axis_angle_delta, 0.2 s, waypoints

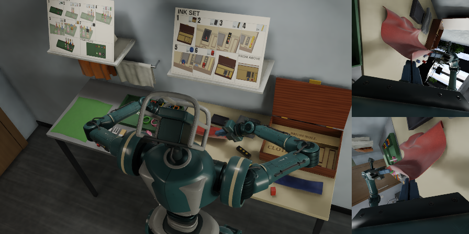R 430 3 120, 4 83 -55, 0 -55 -84, 2. L 432 225 121, 4 -83 -55, -1 -55 84, 2. Base. Camera -568 -419 1512, 56 36 -75, 39 -91 -15

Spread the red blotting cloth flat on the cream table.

right position: -1.9 0.1 -1.8; rotation: -0.94 0.22 0.28 5.5; gripper: 0.0
left position: -2.0 0.0 -1.9; rotation: 0.93 0.20 -0.30 5.3; gripper: 0.0
base: 0.0 0.0 0.0
